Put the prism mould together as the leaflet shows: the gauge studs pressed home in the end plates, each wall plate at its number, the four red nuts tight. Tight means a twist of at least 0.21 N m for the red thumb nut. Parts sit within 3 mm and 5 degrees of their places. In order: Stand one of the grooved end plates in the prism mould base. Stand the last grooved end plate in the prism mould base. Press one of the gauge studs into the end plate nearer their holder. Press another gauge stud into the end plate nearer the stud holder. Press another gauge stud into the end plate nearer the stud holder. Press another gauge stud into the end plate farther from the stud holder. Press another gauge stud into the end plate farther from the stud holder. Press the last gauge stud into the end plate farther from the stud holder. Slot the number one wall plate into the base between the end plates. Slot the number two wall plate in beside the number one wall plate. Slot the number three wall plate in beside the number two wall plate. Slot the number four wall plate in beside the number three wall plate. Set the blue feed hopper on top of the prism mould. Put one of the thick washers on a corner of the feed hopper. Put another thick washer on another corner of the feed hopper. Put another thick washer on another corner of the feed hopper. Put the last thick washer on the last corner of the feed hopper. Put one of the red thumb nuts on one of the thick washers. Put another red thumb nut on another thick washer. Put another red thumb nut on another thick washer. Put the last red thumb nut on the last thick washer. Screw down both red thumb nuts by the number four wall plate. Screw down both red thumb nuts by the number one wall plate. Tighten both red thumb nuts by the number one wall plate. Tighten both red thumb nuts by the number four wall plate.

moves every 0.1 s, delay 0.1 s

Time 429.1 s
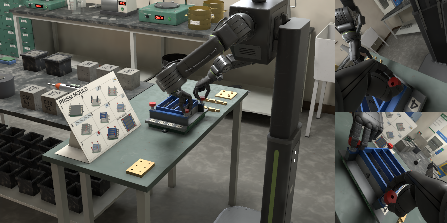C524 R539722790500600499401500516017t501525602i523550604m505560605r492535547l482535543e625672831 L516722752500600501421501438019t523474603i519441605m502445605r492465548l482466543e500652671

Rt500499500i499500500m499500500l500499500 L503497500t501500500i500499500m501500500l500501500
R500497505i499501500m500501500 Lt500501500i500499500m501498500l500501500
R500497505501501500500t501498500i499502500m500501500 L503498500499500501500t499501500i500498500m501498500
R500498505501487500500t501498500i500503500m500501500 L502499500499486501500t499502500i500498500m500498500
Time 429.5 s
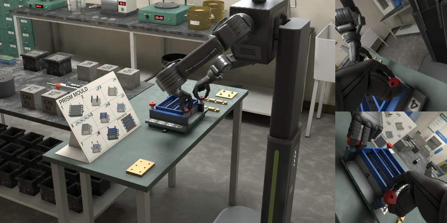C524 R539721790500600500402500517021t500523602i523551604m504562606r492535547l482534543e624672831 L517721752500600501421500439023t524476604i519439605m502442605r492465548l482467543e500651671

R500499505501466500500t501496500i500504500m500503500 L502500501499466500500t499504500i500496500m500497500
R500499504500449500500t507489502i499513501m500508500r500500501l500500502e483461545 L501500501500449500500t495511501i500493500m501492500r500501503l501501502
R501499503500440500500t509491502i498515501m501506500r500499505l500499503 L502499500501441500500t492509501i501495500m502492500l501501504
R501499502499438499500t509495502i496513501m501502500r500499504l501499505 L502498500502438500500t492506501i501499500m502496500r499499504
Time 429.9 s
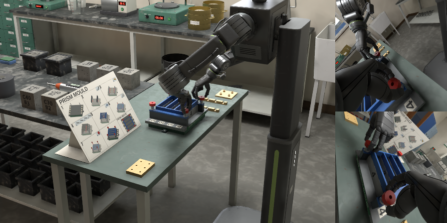C524 R539722791500600501404501470039t506514603i523563605m504568606r492534549l482534544e620663842 L517722752499600498457498410038t519485605i519433605m503435605r492466550l482468545e504652664

R501498502499437500500t506499501i497504500m501498500l500500503 L503497500502437500500t494502500i501502500m502499500r500500504
R500498502499437500500i498499500r500500504l500500502 L502497500502436501500r500500504l500500501
R500498503499438500500t502503500i500499500r500500504l500500503 L500498500502435501500t498497500m501501500r500501503l500500503
R499498502498451500500t501506500i500495500m500494499 L499498500502448502500t499494500i500505500m500505500
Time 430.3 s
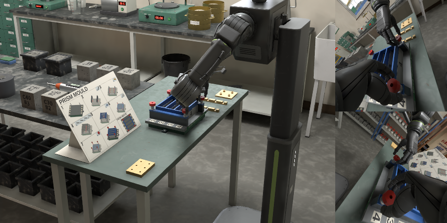C524 R539722792500600502447502415041t512513604i520567605m505566606r492534554l482533548e606650851 L518722753501600498526498403039t513486605i520434605m505434605r492466555l482468548e518663657

R499498501498470500500t501505500 L498499500502468502500t499495500i500505500m500505500
Rt501504500i500495500m500495500 Lt499495500i500505500m500505500
Rt500504500i500495500m500496500 Lt500495500i500506500m500505500
Ri500496500m500496500 Lt500500499i500505500m500505500
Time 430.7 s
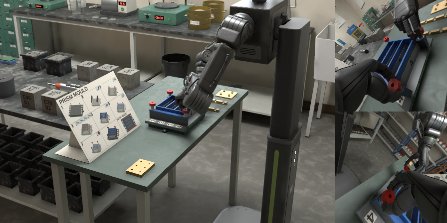C524 R539722792500600500471500404029t513519604i520561605m505560605r492534555l482533550e600648851 L517722753500600500551500414028t513481605i520441606m505441605r492466555l482468550e525668657

Rt500504500i500496500m500495500 Li500506500m500505500
R501500499500514500500t500499500i500498500m501500500 L501500499500513500500t501489497i499505498m500504498
R501500500500533500500t501510498i499495499m500495498 L501500499500533500500t502473492i498511496m500510495r500500498l500499498
R502500499500549500500t503524492i498489497m500489495r500500498l500500498 L502500499500549500500t504462484i498516494m499516492l501500498
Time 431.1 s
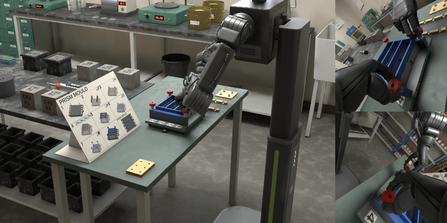C524 R539722792500600501458501409026t512520604i520559605m506560605r492534555l482533550e603648852 L517722753500600500539500408024t514479604i520444605m505443605r492466555l482467550e522666657

R501499499500557500500t505535484i497482494m499481492l501500498 L501499499500557500500t503463483i498517494m499517493r500500497l501500498
R501499499500560501500t507534484r500500497 L500499500500559499500i498518494l501500498
R500498499500561502500t511535483i498483494m499481492l501500498 L500498500500559499500t496466484r500500498
R500498501500549503500t515535483i498485495m498481492r500500498 L501498500501546499500t492467484i498520493m502513494r500500498l500500498
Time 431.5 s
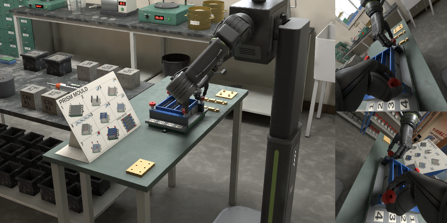C524 R539722791502600500412502452019t501524602i521554604m507558604r492534552l483533548e615657847 L517722753499600499475499403018t525475603i519442605m502447604r492466552l483467547e506653661

Rt520534484r500500498l500500498 L502497499501528499500t487468485r500500498l500500498
R500497503501514502500t523534484m497480491r500500498l500500498 L503498499501513500500
Rt526533484m498479491r499500498 Lt483470484i498523491m502512493r500500498l500499498
Rt527533483m498479490r499500498l500500498 Lt482470485m502513493r500499498
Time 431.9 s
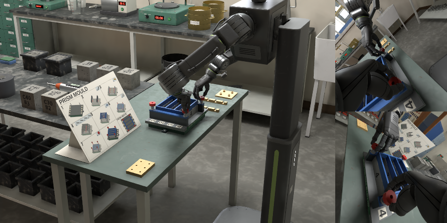C524 R539722791500600499403500476016t498526601i522552604m506558605r492534550l482533545e620662843 L516722753499600501453500412017t527473603i518441605m503447605r492467550l482467545e502650664

R500498503
Rt517524492i497491497m500485494 Lt489478491i501517495m502509495
R501497500t503505499i498496499m502498499r500500501l500500501 L504497499t496495499i501504499m501502499r500501501
Rt497499500i499499500m502503501 Lt500501500i500499500m500499500l500500501
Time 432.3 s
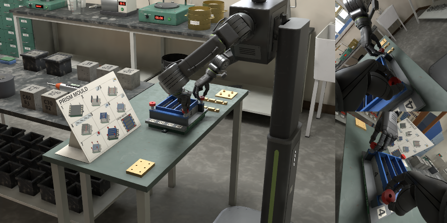C524 R539722792500600500403500476017t500526602i524554605m504557604r491533549l482533544e620662843 L516722753499600501453500412017t528473603i518441605m503447605r492466549l482466544e502650664

R501496500t498498500m501504501 L504496499t499501500i499498500m500498500
R501495500t499498499i499501499m501504500 L504495499t498502500i500498500m500497500
R501492500t500498499i499501499m501504500 L503492500499501500500t499502500i500498500m500498500
R501489500t504491501i499505500m501507500r500500501l501500501 L502489500t495509501i501494500m501494500r500500501l500500501
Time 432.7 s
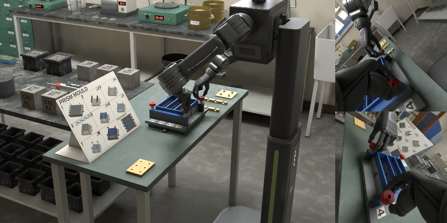C524 R539720792500600500403500477023t498523601i524557605m505561605r492533550l482533545e620662843 L517721752499600501452500412023t527476603i517438605m502442605r492467550l482466545e502650664

R501488500t509488502i498511500m501509500r500500502 L501487500t491512501i501492500m502490499r500500502l501501502
R502487502t511493502i497507500m500503500l500500501 L500487498500499500500t490507501i502498500m503494500l501502502
R505487506t509493502i497509500m500506500r500500502l500500501 L498488494500497500500t491508501i502495500m502493500r500499503l501501502
R509486514500499500500t506490501i499510500m500509500l500500501 L495488488500493500500t494510500i501491500m501491500r500499503
